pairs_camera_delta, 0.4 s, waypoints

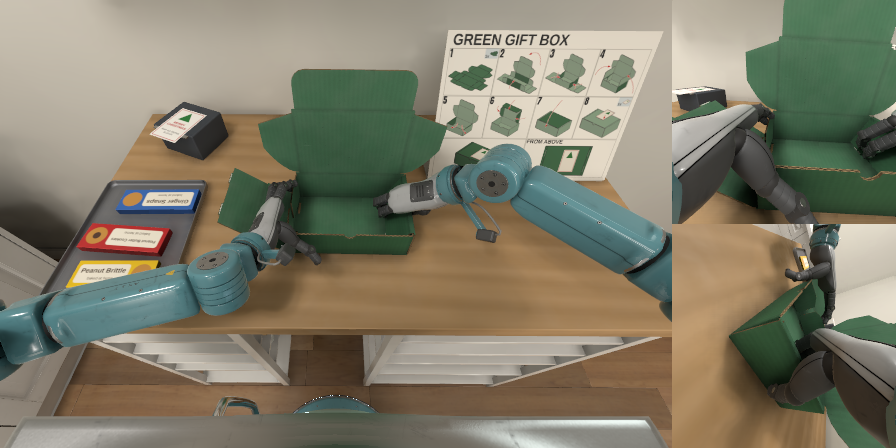R 134 -25 610, 2 18 98, -100 -3 2, 33, tips 15 29 125, 21 79 126, 4 76 126. L -53 -6 572, 66 7 75, 33 87 -38, 96, tips 15 37 106, 21 -130 107, 4 -131 108. Base. Head 0 54. Camera 510, 0 -58 -81

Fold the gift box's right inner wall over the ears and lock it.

R: position x=+5 y=+0 z=+0 rotation rx=+0.0 ry=+0.0 rz=-0.1 grip=-33 thumb thumb_x=+3 thumb_y=+32 thumb_z=-14 index index_x=-1 index_y=-25 index_z=-6 middle middle_x=+0 middle_y=-13 middle_z=-4 | L: position x=+0 y=+0 z=+1 rotation rx=-0.3 ry=+0.1 rz=-0.1 thumb thumb_x=+0 thumb_y=+0 thumb_z=+0 index index_x=-1 index_y=+2 index_z=+0 middle middle_x=+0 middle_y=+0 middle_z=+0
